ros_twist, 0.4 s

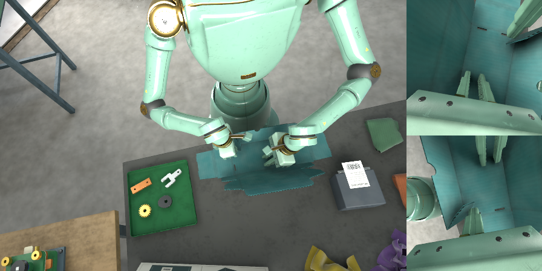R 406 -118 37, 0 27 -96, 100 -4 -1, 0. L 468 -10 18, -1 -43 -90, -100 5 -1, 19. Base. Camera 737 -169 941, -42 -5 -91, 18 97 -14

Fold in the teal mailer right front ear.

right_twist: {linear: {x: -0.043, y: 0.023, z: -0.022}, angular: {x: -0.18, y: 0.00, z: 0.00}}
right_gripper: {position: 0.000}
left_twist: {linear: {x: 0.000, y: 0.000, z: 0.000}, angular: {x: 0.00, y: 0.00, z: 0.00}}
left_gripper: {position: 0.020}
cmd_vel: {linear: {x: 0.000, y: 0.000}, angular: {z: 0.000}}
